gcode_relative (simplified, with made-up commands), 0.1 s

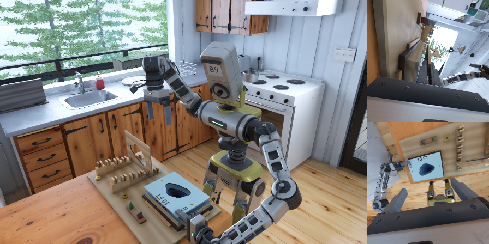R 426 -12 392, 3 14 -99, 0 -99 -14, 110. L 483 162 69, 1 -100 0, 0 0 100, 6. Base. Camera 927 770 802, -56 -71 -42, -77 63 -3

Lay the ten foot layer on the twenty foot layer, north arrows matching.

T2 G91 G1 X-0.1 Y0.0 Z-2.0 A0.4 B-1.4 C0.0 S0.0
